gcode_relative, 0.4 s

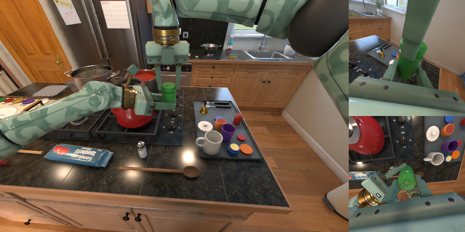R 520 -64 321, 0 -1 -100, -11 -99 1, 46. L 519 -64 256, 17 -94 -31, -98 -18 0, 45. Base. Head -10 39. Camera 140 -15 504, 76 -13 -63, -17 -98 0

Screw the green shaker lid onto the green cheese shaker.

T1 G91 G1 X0.0 Y0.0 Z0.0 A0.0 B0.0 C0.0 S35.8
T2 G91 G1 X0.0 Y0.0 Z0.0 A0.0 B0.0 C0.0 S34.7
